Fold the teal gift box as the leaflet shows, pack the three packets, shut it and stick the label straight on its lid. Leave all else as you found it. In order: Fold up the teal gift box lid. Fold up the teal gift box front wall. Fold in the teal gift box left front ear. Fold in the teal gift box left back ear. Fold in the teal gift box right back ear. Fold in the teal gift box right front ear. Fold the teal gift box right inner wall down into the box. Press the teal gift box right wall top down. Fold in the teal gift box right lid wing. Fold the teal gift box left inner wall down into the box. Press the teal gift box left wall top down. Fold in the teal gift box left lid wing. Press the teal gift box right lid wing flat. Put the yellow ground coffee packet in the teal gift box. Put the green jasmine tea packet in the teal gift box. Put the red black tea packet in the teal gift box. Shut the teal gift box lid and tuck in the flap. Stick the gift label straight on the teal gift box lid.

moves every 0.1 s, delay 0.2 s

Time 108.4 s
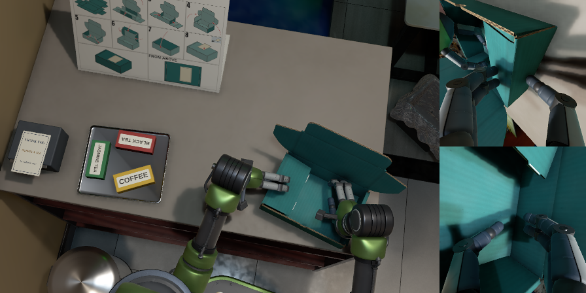C573 R579834320489572569512432572033t500476645i512526646m488526647e582813214 L541828326567573508429561535046t500532646i512467647m488470647e479813247

L508510495528496527500m500505499
L506506497518498517500
Rm500512503 Li500504500m500502500
Lt500492498m500502500
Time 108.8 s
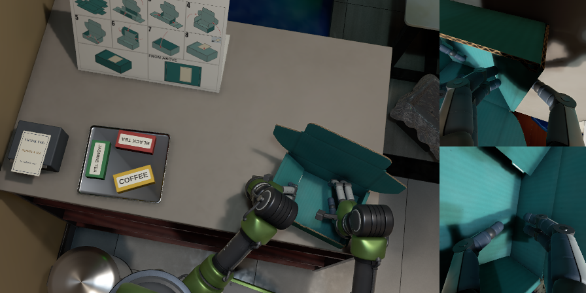C573 R579834320489571569511432572033t500476645i512526646m488526647e582813214 L542831325537585537412519543042t500531646i512469646m488474646e477813245

Lt500491498i500504500m500503500
Rt500465501 Lt500492498i500503500
Lt500494499i500501500m500499500
Rm500512501 Lt500493499i500501500m500499500
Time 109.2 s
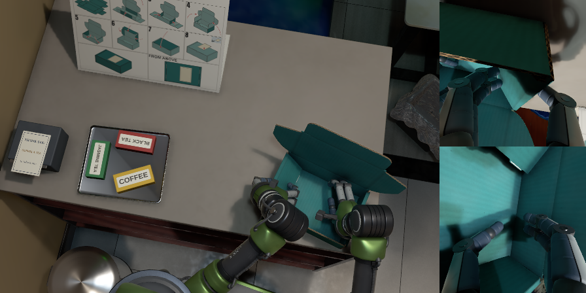C573 R579834320489571569512432572033t500475645i512526646m488526647e582813214 L542831325533585541411514544040t500531645i512471646m488476646e477813245

L503503499502500503500t500492498i500502499m500500499
L503505499505500507500t500490497i500504499m500503499
L503506499507500511500t500486497i500507499m500505499
Rm500512501 L502507499507500512500t500484496i500508499m500507499
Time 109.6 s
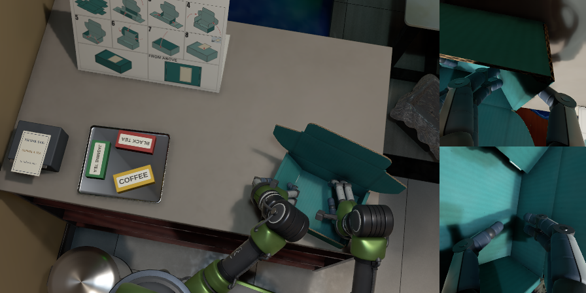C573 R579834320489572569512432572033t500475645i512526646m488526647e582813214 L543831325532585542411512544039t500531645i512471646m488477645e477813245

L502507500506500512500t500484496i500508499m500506499
L502508500505501511500t500484496i500507499m500505499
L501508500505501510500t500484496m500504499
L501508500505500510500t500484495i500505499
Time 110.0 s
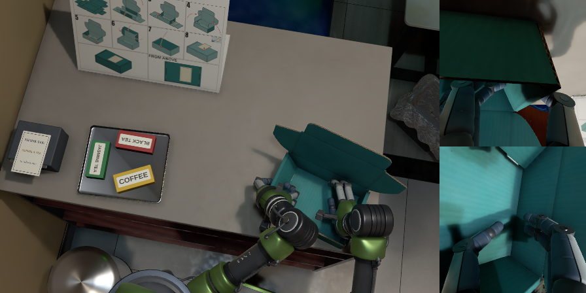C573 R579834320489572569512432573033t500475645i512526646m488526647e582813214 L542833325519585550410494544028t500526644i512478645m488483644e479813246

L500506500504500509500t500481494i500507498m500506498
L500503500504500508500i500507498m500507498
L499501501503500506500t500482495i500508499m500507498
L498501501502500505500t500482494i500509498m500508498
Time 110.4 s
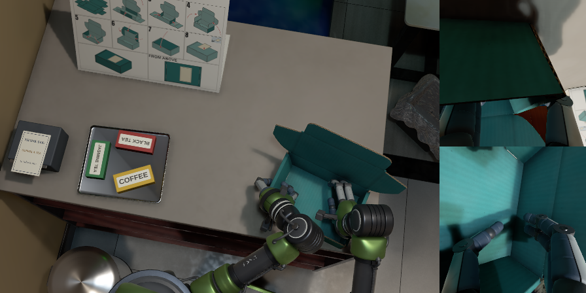C573 R579834320489572569512432573033t500475645i512526646m488526647e582813214 L541834326511583554412483544022t500522643i512480644m488486644e479813246

Rm500511501 L498500502i500511498m500509497
L497500502501500503500t500482493i500512497m500511496
L497499502t500480492i500515496m500513495
L497499502501500502500
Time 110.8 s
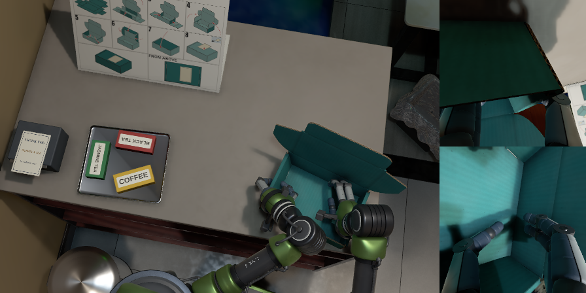C573 R579834320489572569512432573034t500475645i512526646m488527647e582813214 L540834326507583556413478544020t500520644i512480645m488486644e480813246

L497498502501500502500i500514496m500514495
L498497501501500502500
Rm500510501 L498496501t500485494i500511497m500513495
L498496501501500501500t500486494m500512495
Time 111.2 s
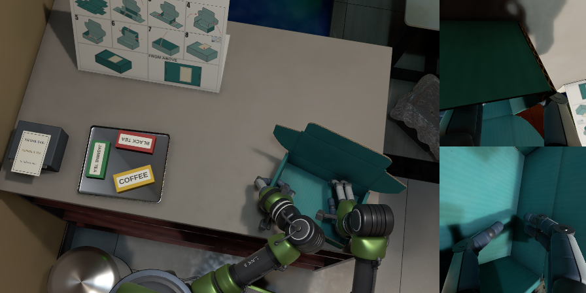C573 R579834320489572569512432573034t500475645i512526646m488527647e582813214 L539834327505583556413476543008t500513642i512486644m488490643e479813246

Lt500490497i500506499m500510496
Lt500492498i500506499
Lt500490496i500508497m500512495
Lt500488494i500511496m500515493
Lt500487494i500512496m500516493
Lt500486493i500514495m500518492
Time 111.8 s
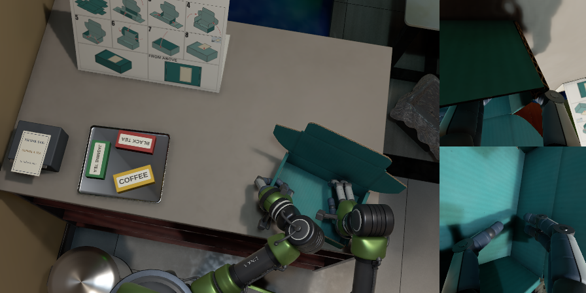C573 R579834320489572569512432573034t500475645i512526646m488527647e582813215 L538834327505582557414475544005t500511643i512487645m488490644e479813246

Rm500509502
L500499500i500513495
L500501500
L501503499500499499500
L501505499499500498500
L501507499498500496500t500486494i500511496m500516492
L501508499497500495500i500509497
L500510500496500493500t500484493i500509497
L500510500495500493500t500484493i500507497m500514493
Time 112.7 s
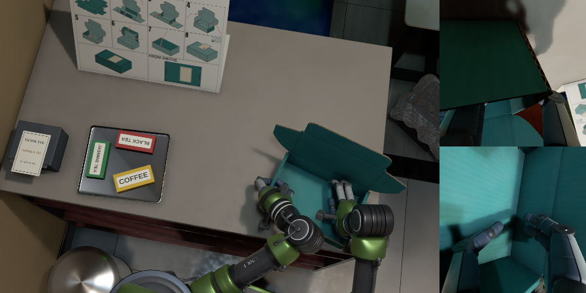C573 R579834320489572569512432572034t500475645i512526646m488526647e582813214 L539834327507582556413478543004t500512643i512489644m488492643e478813246

Rm500508501 L500509500496500494500t500485493i500505498m500513494
L500509500496500495500t500491496i500503499m500508497
L500508500495500494500t500498500i500500501m500501500
L500506500495500494500t500501500i500498500m500498500
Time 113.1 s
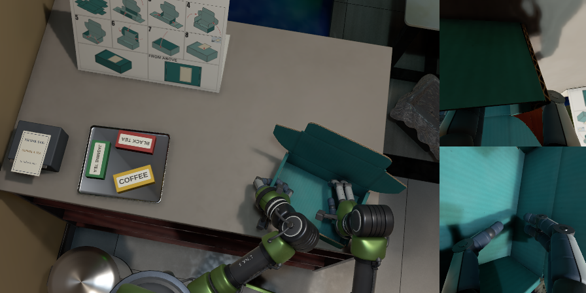C573 R579834320489572569512432572034t500475645i512526646m488527647e582813214 L539835327513583554411486544004t500513644i512491644m488493643e477813245

L500503500496500494500t500502500i500497500m500497500
L500500500497500495500t500500499i500499500m500499500
L500499500497500496500t500500499i500498500m500499500
L500499500497500496500t500506500i500492501m500492501
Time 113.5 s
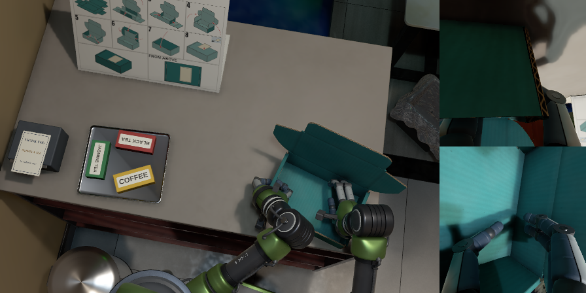C573 R579834320489572569512432572034t500475645i512526646m488526647e582813214 L539836327519585550411494545008t500515644i512489644m488491643e476813244

L500499500498500496500t500509501i500490502m500490502
L499499500498500497500t500510501i500491502m500489502
L499499500499500498500t500505501i500494502m500493502
Lm500495502
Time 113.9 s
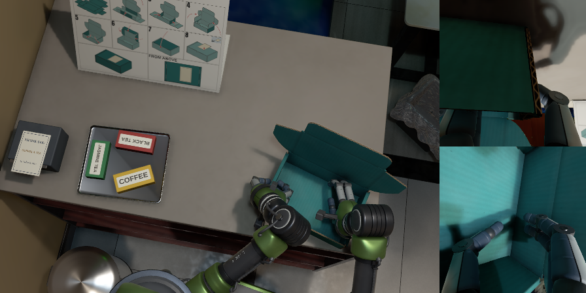C573 R579834320489572569512432573034t500475645i512526646m488526647e582813214 L539836327523585547411500545019t500520644i512483645m488485644e476813244

Rm500507501 Li500498501
hold
Li500499500
Lt500498500i500502500m500502500
L501494502500500498500t500497499i500503499m500503499
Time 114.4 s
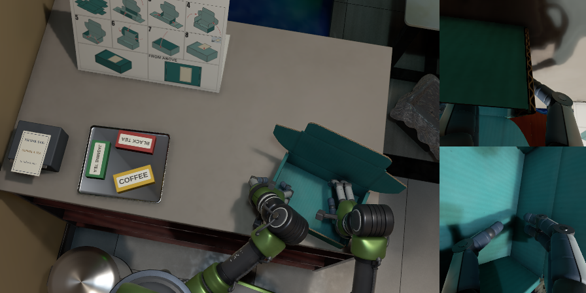C573 R579834320489572569512432573034t500475645i512526646m488526647e582813214 L539836327525585546411502545031t500525645i512477647m488477647e475813243

L501485505500500496500t500499500i500502500m500502500
L500471505502500493500t500496499i500504499m500504499
L499461503504500491500t500500501i500500501m500500501
L500457500501500487500t500497499i500503499m500503499
Rm500507502 L501459499496499482500t500500501i500498501m500499501
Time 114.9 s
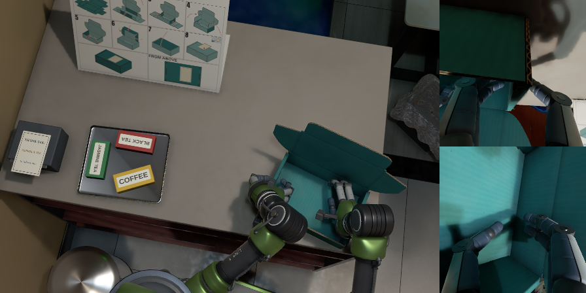C573 R579834320489572569512432573034t500475645i512526646m488526647e582813215 L539831328528584547411505545026t500523645i512480646m488479646e476813244

L504468498489500477500i500499500m500499500
L506478498483501474500t500501501
L507490498481502474500i500499500
L506498498481503475500
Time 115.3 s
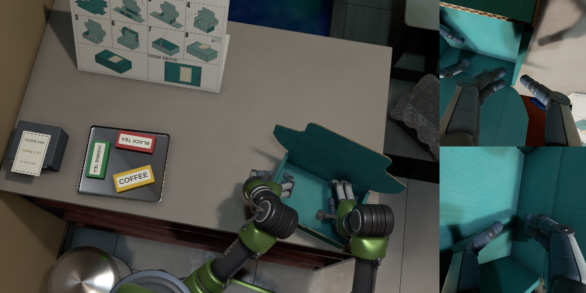C573 R579834320489572569512432572034t500475645i512526646m488526647e582813214 L540817327546578543414528543025t500522645i512480647m488480647e477813245

Rm500507501 L504506498486502482500
L502510499
L502513499497500496500
L501515499
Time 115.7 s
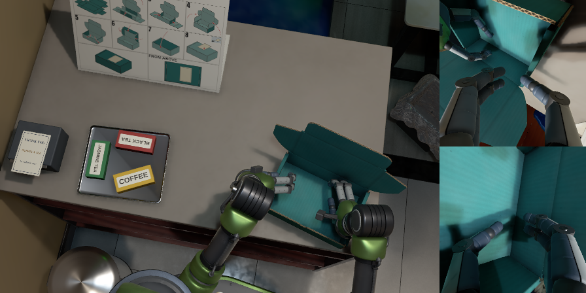C573 R579834320489571569512432572034t500475645i512526646m488526647e582813214 L542816326566570528425555537026t500522646i512479647m488479647e477813245

L501514499t500504501
L502512499t500507502
Lt500510503
Lt500512504
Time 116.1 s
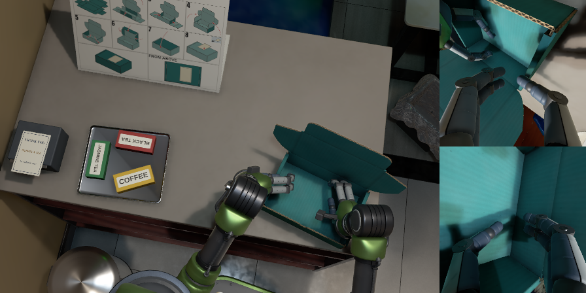C573 R579834320489572569512432572034t500475645i512526646m488526647e582813214 L542818327568568527428559536019t500515643i512479647m488479647e476813243

Lt500514505
Lt500516505
L503506498t500517506
R500512499 L503499498t500519506
L497490505496501497500t500525505i500495500m500495500
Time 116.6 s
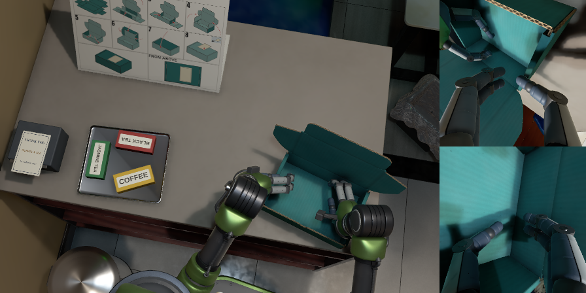C573 R579834320489571569511432572034t500475645i512526646m488526647e582813214 L542818327568568527427558537018t500515643i512479647m488479647e476813243

L482483522491501490500t500526503
L467480539487502482500t500523501
L459483548483503475500t500509500
L460488549482505471500t500491499
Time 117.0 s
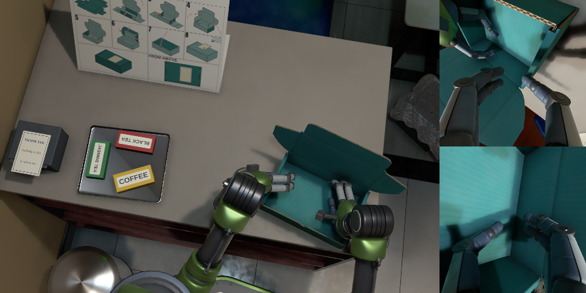C573 R579834320489571569511432572034t500475645i512526646m488526647e582813214 L541815328571566524430562535037t500530647i512476647m488476647e478813246

L467492546482506469500t500486498
L476494543482506469500
L487495541480505470500t500494499
L498495539479505471500
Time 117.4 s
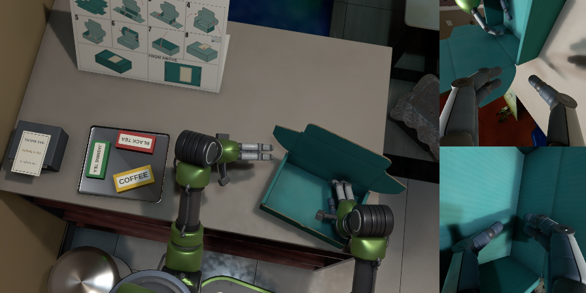C573 R579834320489571569511432572034t500475645i512526646m488526647e582813214 L528810344589544508455587522042t500533647i512474647m488474647e479812260

L509495536477504473500
Rm500508501 L518494532475504477500
L526493525472505483500
L530492517473506489500
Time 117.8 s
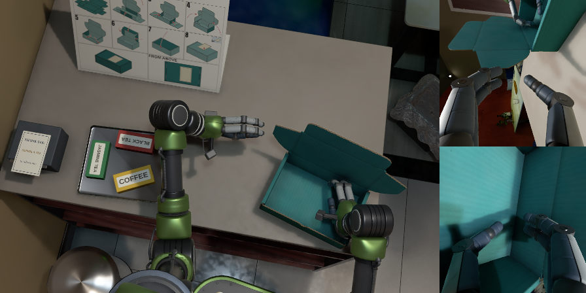C573 R579834320489572569511432572034t500475645i512526646m488526647e582813214 L527807358600507495493600498036t500527646i512474647m488474647e476806280

L530494507478506494500
L528496497485505498500
L527498486491504500500
L522498480
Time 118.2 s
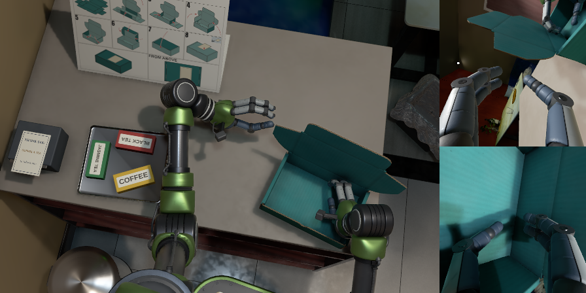C573 R579834320489572569511432573034t500475645i512526646m488526646e582813214 L535805364599492489505596471036t500527646i512474647m488474647e478802289

L511499481499500500500
L498499483501498500500
L488499481504498499500
L485499477508499499500
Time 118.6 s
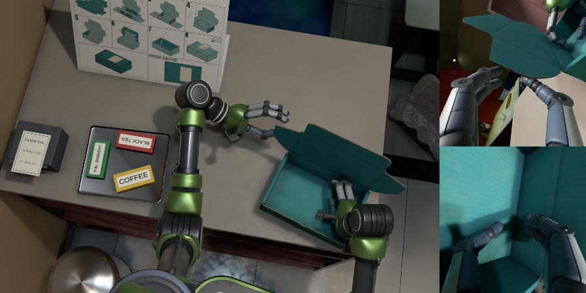C573 R579834320489572569511432572034t500475645i512526646m488526646e582813214 L542804358599491487504593464036t500527646i512474647m488474647e480804286

L486499472512500498500
L492499468515501498500
Rm500509502 L499499465518500498500
L506499466519500497500
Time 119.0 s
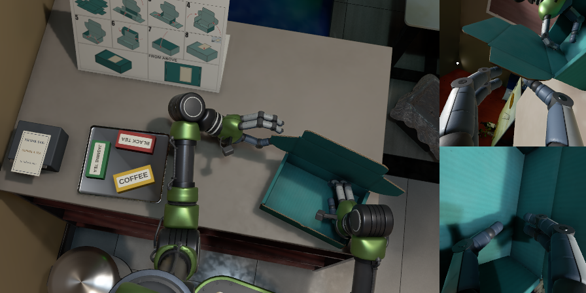C573 R578834320489571569511432572034t500475645i512526646m488525646e582813214 L537803350599490487506596473036t500527646i512474647m488474647e478808276

L513499468520499497500
L520498473519499497500
L526498479519499497500
L529499485519499496500
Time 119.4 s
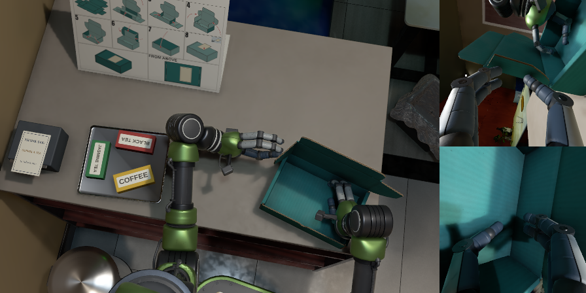C573 R578834320489571569511431572034t500475645i512526646m488525646e582813214 L538803340599491486508599493036t500527646i512474647m488474647e478811266

Rm500510502 L530500493518499496500
L528501498516499497500t500501500
L524501503514498498500
Rm500509502 L519502505511498498500
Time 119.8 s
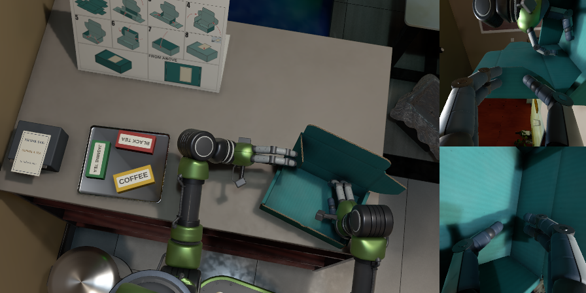C573 R579834320489571569511432572034t500475645i512526646m488526646e582813214 L547803335598490485512598515035t500526645i512474647m488474647e479812258

L514502507508499499500
L510501507
Rm500509502 L507500505502500499500
hold
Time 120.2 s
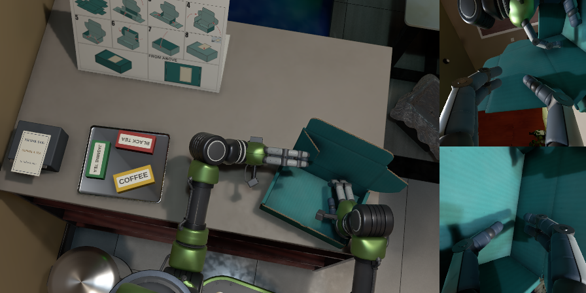C573 R579834320489572569512432572034t500475645i512526646m488526647e582813214 L554803336598490485514594530035t500527645i512474647m488474647e480812258

R500512498 Lt500501500
hold
Lt500502500
hold
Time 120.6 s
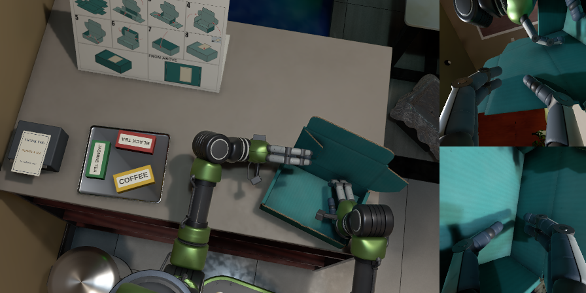C573 R579834320489571569512432572034t500475645i512526646m488526647e582813214 L555803337598490485515594531036t500527645i512474647m488474647e480812258

hold
L493500496496500501500t500501501
Rm500508502 L485499492491501502500
L474499493484501503500
L466500498479502504500
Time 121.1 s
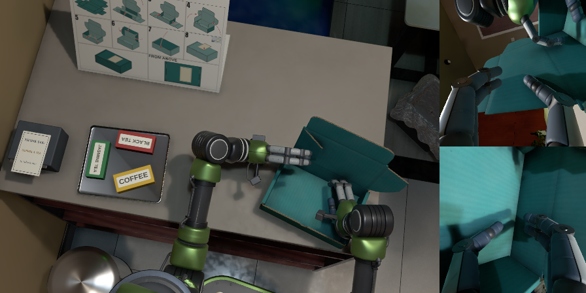C573 R579834320489571569512432572034t500475645i512526646m488526647e582813214 L554803336598490485514595529036t500527645i512474647m488474647e480812258

Rm500508501 L464501508476502504500
L466502518475503504500
R500508499499500500500 L474502525477503504500
R500504500500500500500 L482502525481502504500t500499500
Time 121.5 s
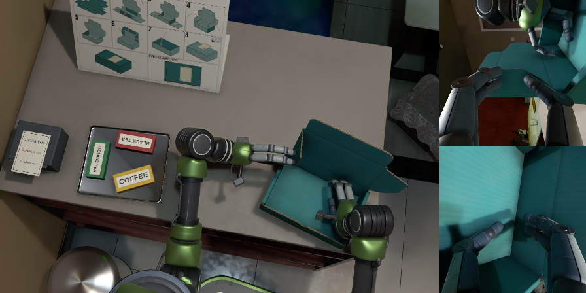C573 R579834320489571569512432572034t500475645i512526646m488526647e582813214 L543803336599490486511599505036t500528646i512474647m488474647e479812259

R500500500501501501500 L487503509494499504500
R500496499502501501500 L490503490507496505500
R500493498502501501500m500511502 L490504475517496508500
R499488496503501501500m500512502 L491503468520497511500
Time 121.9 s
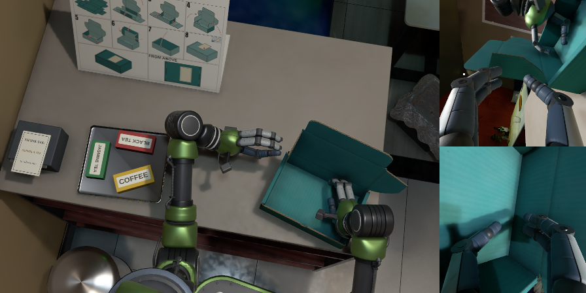C573 R579832321489570570512431571039t500469646i512526646m488523646e582813214 L536804342599493487506599490036t500527646i512474647m488474647e478811267

R498477488507500505500t500478499 L493503469518500512500
R497464481511500509500t500487499m500510501 L497503472515501513500
R501456477515499513500t500501500m500505500 L501503476513502513500
R508456477516499513500t500522500m500495499 L505503479511503514500
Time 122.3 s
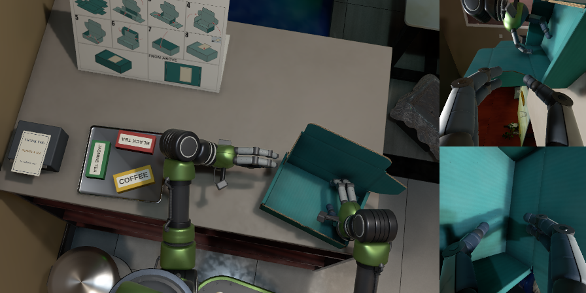C573 R578827319488566574514428567066t500446647i512526646m488532648e582813212 L534806333599507489494599509036t500527646i512474647m488474647e477813257

R518463478516497513500t500526499m500492499 L510504481510503514500
R528470479515496512500t500521499m500492499 L515504484510504515500
R540478479516495511500 L521506484510504517500
R550484478518494511500t500505499 L527507485511504519500
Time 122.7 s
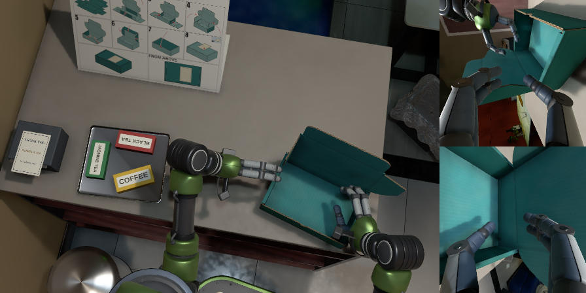C573 R583811311476547585526419553042t500468646i512526646m488528647e579813201 L536808326596527488476594523036t500527646i512474647m488474647e478813251

R557491479521494510500 L532508485511502520500
R559495482523494509500 L534509485512501520500
R556498491523494507500 L534512486511499519500
R552499501522492505500 L533515486510498517500
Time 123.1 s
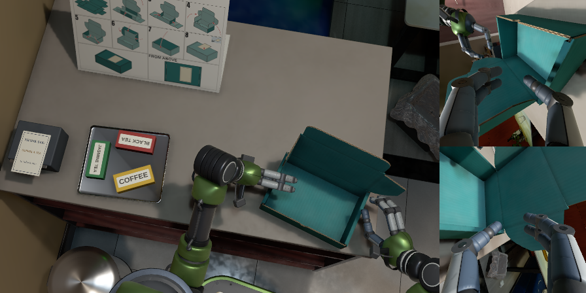C573 R598807305465527590532414539036t500473645i512526646m488526647e575813200 L545810322588547489459585534036t500527646i512474647m488474647e479813251

R545499512520490502500 L530518488507496516500
R538499522517487501500 L527520489504495515500
R529497531514482500500 L524524490501493515500
R521495537511478500500 L521526491500492514500
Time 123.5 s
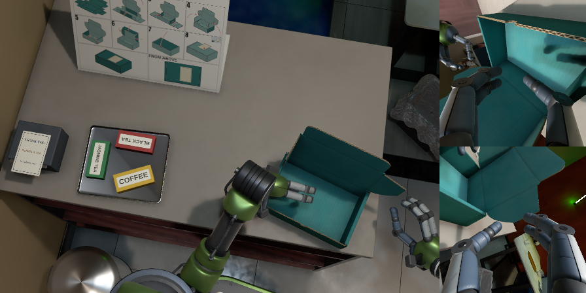C573 R615806306455502589535408520036t500473645i512526646m488526647e580813207 L556816318576565497442570541036t500527646i512474647m488474647e481813251

R513493534507479500500 L516523492500493512500
R507494527504484500500 L510517494500495508500
R501495515502490500500 L505509496500497504500
hold
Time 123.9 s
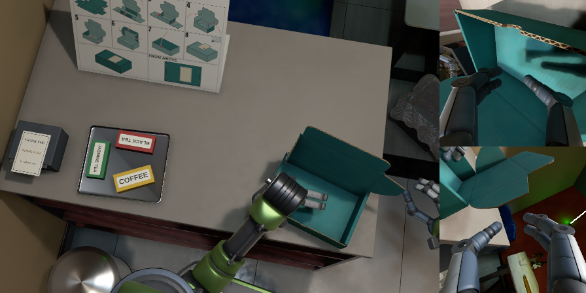C573 R622805318435491576531406516036t500473645i512526646m488526647e597811221 L563825315565576503428560536036t500527646i512474647m488474647e485813253

R498498501
hold
hold
hold
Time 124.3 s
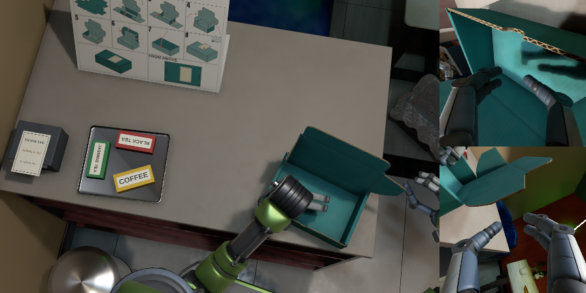C573 R622804320431490571530406517036t500473645i512526646m488526647e602809227 L563826314563577505426558534036t500527646i512474647m488474647e486813253

hold
hold
R498499498 L498499499
hold
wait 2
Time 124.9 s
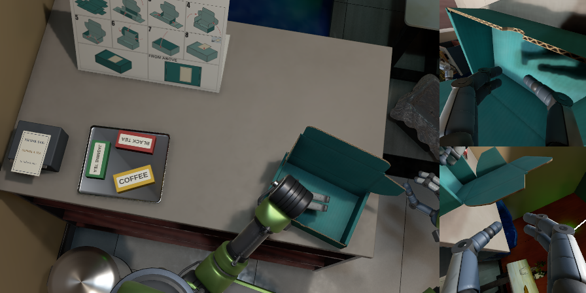C573 R622804320431490572530406517036t500473645i512526646m488526647e602809227 L563826314563577504426558534036t500527646i512474647m488474647e486813253

R496499501499499500500 L500508499499500502500
R491499503499498500500 L500516498497499503500
R484499506 L500521498497499504500
R479499508 L500521499497499503500
R476499506 L499519499
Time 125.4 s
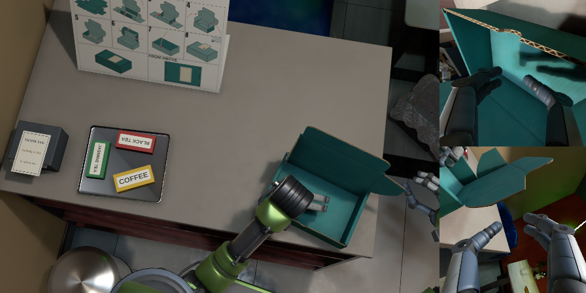C573 R621804320430491571530406518036t500473645i512526646m488526647e602809227 L563829314562578504425557534036t500527646i512474647m488474647e486813253

R477499501 L499516499
R484499494 L499513499t500501500
R490499488 L500512499t500505501
R493498481502500498500 L500510499t500509502
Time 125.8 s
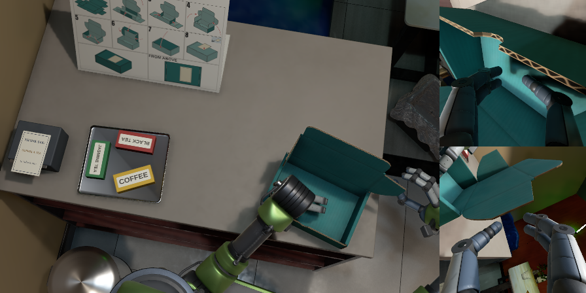C573 R613804322430491571530406518036t500473645i512526646m488526647e598810225 L563835314560580502424556532030t500522644i512474647m488474647e485813252

R492498475504501496500 Lt500512503
R486498472508501492500 Lt500516504
R480499472511501489500 Lt500518505
R474498477513501487500t500500501 Lt500521506
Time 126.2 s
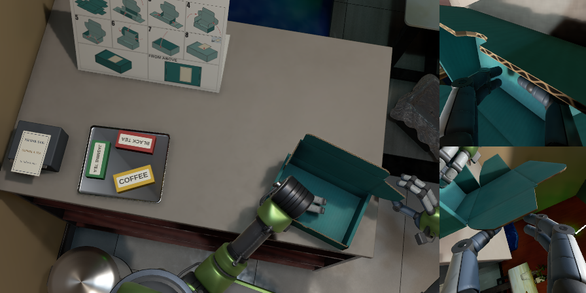C573 R610803316430491571527405515036t500473645i512526646m488526647e593812219 L563836314560580502424556532025t500516642i512474647m488474647e485813252

R470498482514501486500 Lt500523506
R467498490514501486500 Lt500525506
R465498497514501486500t500499500 L500507499t500526505
R466497506514501486500 Lt500528505
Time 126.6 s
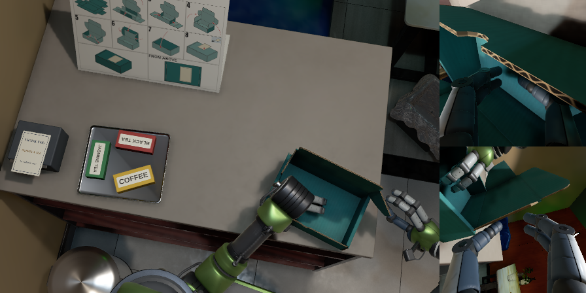C573 R604803309430491571515401502035t500474645i512526646m488526647e586813212 L563836314560580502424556532026t500517642i512474647m488474647e485813252

R469498513513502486500 Lt500529505
R474499520513502487500 Lt500531505
R480500523512501488500t500498501 Lt500532504
R487501522511501490500 Lt500533504
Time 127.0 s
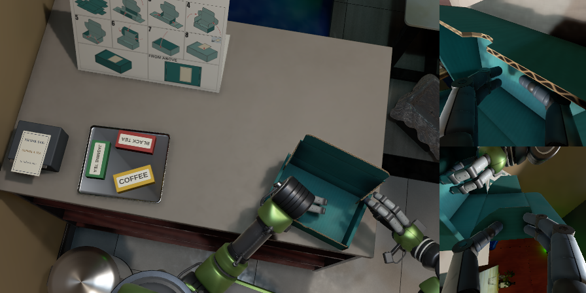C573 R593802309430492571498401486035t500474645i512526646m488526647e578813205 L564835314560580503424556532028t500519643i512474647m488474647e485813252

R492501520509501492500 Lt500534503
R496501517506501494500 Lt500535503
R498501514504501496500 Lt500536503
Rt500499500 Lt500537502
